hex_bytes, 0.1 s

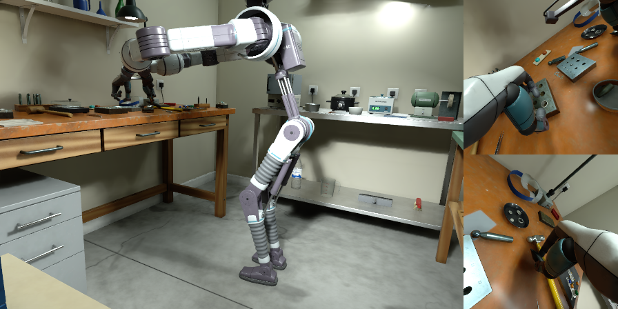R -504 117 2071, 29 95 13, -14 -9 99, 3, tips 22 43 152, 24 76 154, 9 55 79. L -604 104 1765, -4 100 2, 86 4 -50, 18, tips 24 -32 133, 25 -85 135, 8 -54 93. Base. Camera 1069, 1 21 98, 100 -4 0

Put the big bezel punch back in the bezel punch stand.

7F480A7E08048DB784FFF800800800800800800800800800800800800800800800D94800800800800800800800800800800800800
